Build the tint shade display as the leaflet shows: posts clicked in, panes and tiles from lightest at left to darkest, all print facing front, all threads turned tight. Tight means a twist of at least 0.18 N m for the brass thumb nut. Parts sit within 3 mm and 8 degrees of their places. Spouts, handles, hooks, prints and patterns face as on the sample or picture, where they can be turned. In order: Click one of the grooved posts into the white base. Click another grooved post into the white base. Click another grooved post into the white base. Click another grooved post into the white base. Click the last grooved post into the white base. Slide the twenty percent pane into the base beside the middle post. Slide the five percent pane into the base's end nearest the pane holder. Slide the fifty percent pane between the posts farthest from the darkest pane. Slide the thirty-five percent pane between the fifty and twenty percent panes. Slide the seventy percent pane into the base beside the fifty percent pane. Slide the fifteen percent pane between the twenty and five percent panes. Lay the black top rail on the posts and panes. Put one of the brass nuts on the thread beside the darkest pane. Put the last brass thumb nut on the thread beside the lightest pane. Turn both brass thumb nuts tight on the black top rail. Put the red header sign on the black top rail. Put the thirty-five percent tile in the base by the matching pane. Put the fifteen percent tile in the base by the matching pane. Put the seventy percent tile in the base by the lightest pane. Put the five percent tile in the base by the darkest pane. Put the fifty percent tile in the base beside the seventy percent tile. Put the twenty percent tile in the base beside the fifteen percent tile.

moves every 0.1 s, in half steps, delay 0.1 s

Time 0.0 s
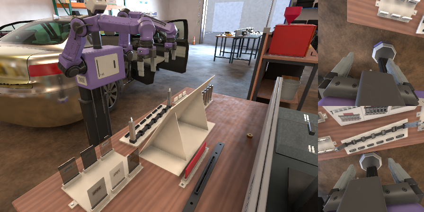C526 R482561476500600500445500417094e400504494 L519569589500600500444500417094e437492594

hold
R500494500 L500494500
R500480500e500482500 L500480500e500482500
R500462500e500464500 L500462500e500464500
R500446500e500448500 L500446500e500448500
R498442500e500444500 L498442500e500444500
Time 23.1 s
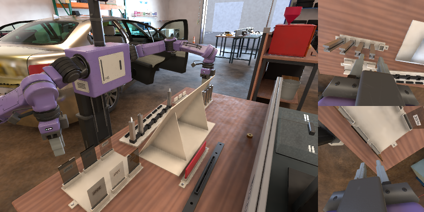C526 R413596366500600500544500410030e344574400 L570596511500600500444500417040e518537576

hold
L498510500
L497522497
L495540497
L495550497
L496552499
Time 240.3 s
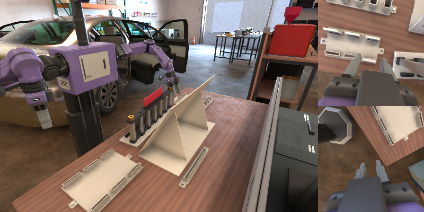C526 R397581382500600500553500416029e321556400 L529616531531593479444500417056e477545617

L496538507
L496544507
L497540505
L497526503
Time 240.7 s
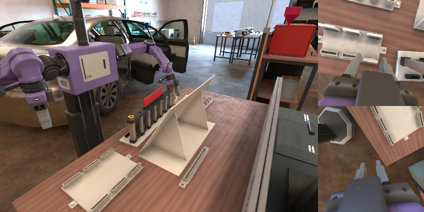C526 R397581382500600500553500416029e321556400 L528622532531593479444500417056e477546616

hold
hold
hold
L500500500498500500460
L500500500498500500460
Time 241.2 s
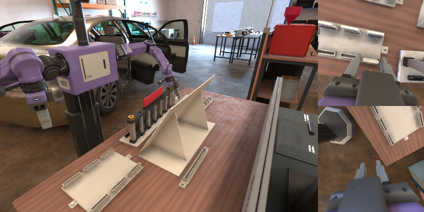C526 R397581382500600500553500416029e321556400 L528624533531593479444500417056e477546616

L500500500500500500460
L500500500500500500490
L500498500500500500490
L500490500500500500490
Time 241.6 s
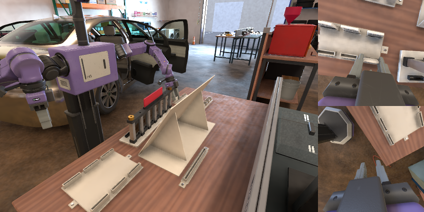C526 R397581382500600500553500416029e321556400 L528624533531593479444500417041e477546616

L500478500
L500460500
L498448500
L495438497
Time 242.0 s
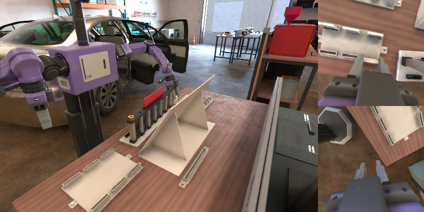C526 R398581382500600500553500416029e321556400 L528620533531593479444500417041e476547618

L485438495
L459458483500496500500
L428482472502492500500
L400506460502490500500
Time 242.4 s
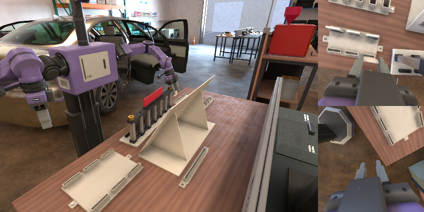C526 R398581382500600500553500416029e321556400 L524612531531593479445500417041e475547619

L385518453500490500500
L386526439500492500500e543468452
L397526427500494502500
L424524414500494502500
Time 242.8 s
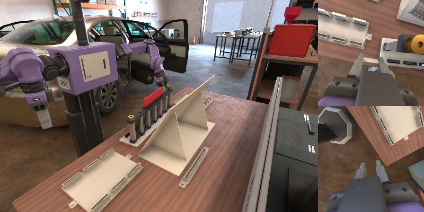C526 R397581382500600500553500416029e321556400 L507614523533593482450501414041e481541612

L448520411498492502500
L471516426
L483510447498494502500
L492504472
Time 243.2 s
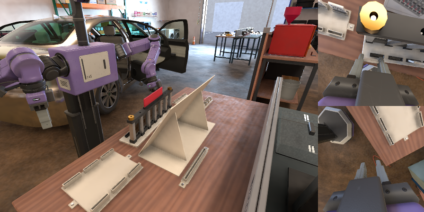C526 R398581382500600500553500416029e321556400 L498617510533593483453501412041e489534597

hold
hold
L500500498
hold
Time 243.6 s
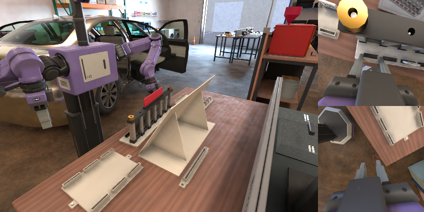C526 R397581382500600500554500416029e321556400 L497618507533593483454500411041e491533592

hold
L507502497
L511504494502500498500
L512506492e507506487
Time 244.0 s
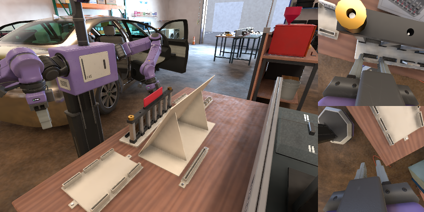C526 R397581382500600500553500416029e321556400 L498618507533593483454500411041e491532591

L507508495e506508491
L502512498
L500516500498500500500
L500522502
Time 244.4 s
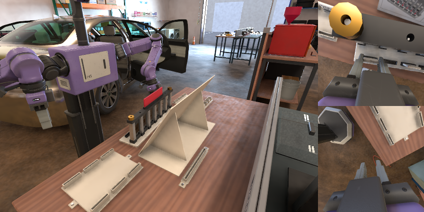C526 R398581382500600500553500415029e321556400 L499619506533593484454501411041e492533590

L500524500
L500520500
L500510500500500502500
hold
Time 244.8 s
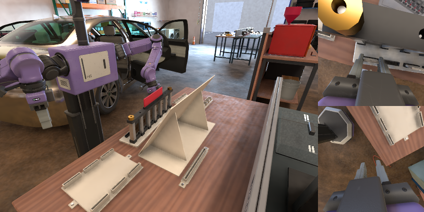C526 R397581382500600500553500415029e321556400 L499623506533593483454500411042e493535589

L500504500
hold
hold
L500504500500500500515
hold
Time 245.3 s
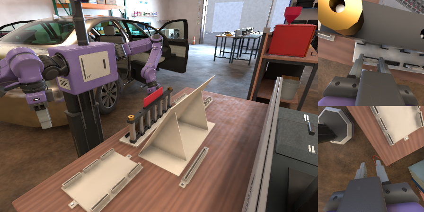C526 R397581382500600500553500416029e321556400 L499623506533593483454500411044e493535589

hold
hold
L498492500
L498482500
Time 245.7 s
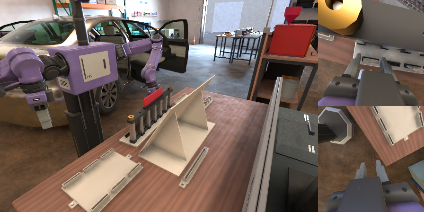C526 R398581382500600500553500416029e321556400 L499624506533593483454500411056e493535589

L502464509
L509446523500502500500
L520436551
L531438582500504502500
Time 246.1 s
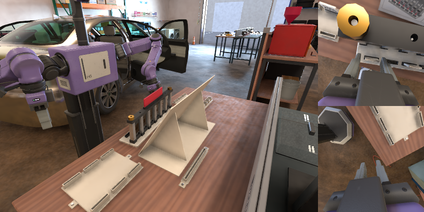C526 R398581382500600500553500416029e321556400 L500617508533593483454500411056e491533592

L542446607500504500500
R500498502 L554456618500506500500
L568464611
L588474595502504500500
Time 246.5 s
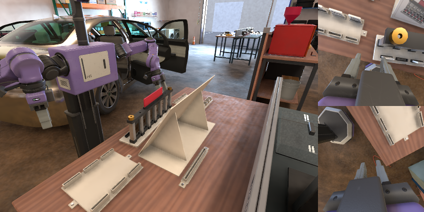C526 R397581382500600500554500416029e321556400 L507608524533593481451499413056e479541614

L608486577502504500500
L622494561502506500500
L630504551
L633510545
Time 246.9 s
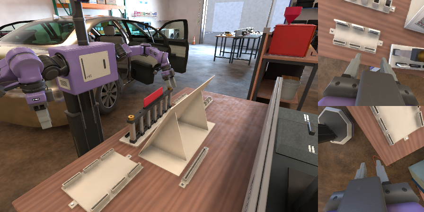C526 R397581382500600500553500415029e321556400 L526606538531593480448499414056e470552623

L634522543500504498500
L632532543500504498500
L625538539500506498500
L611540534e542468456
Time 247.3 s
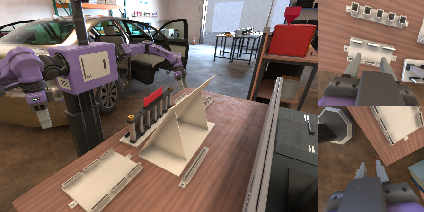C526 R397581382500600500553500416029e321556400 L548610545531593479446499416056e475545618

L590534528502504498500e538480459
L565528520e528486467
L540516513
hold
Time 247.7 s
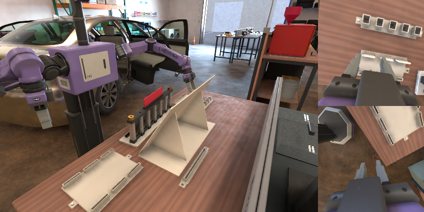C526 R398581382500600500553500416029e321556400 L560615549530593480445500417056e480543613

hold
hold
L500502500
hold
hold
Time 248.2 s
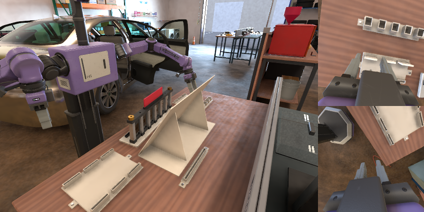C526 R397581382500600500553500415029e321556400 L561615550531593480445500417056e481542611

L500508500
L498518500
L498534498
L499544496
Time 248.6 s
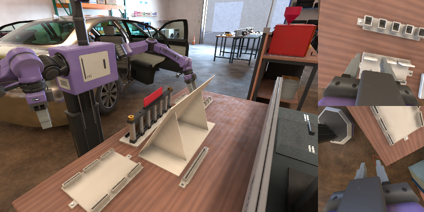C526 R397581382500600500553500416029e321556400 L561618549531593480445500417056e482542611

L501544496
L500536498
L502520500
hold
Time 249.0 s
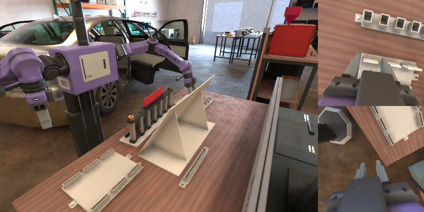C526 R398581382500600500553500416029e321556400 L561624549531593480445500417056e483542609

hold
hold
L500500500500502500460
L500500500500502500460
L500500500500500500460
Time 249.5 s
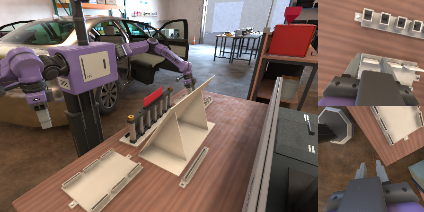C526 R397581382500600500553500416029e321556400 L561625549531593480445500417056e483542609

L500500500500500500490
L500498500500500500490
L500490500500500500490
L500476500
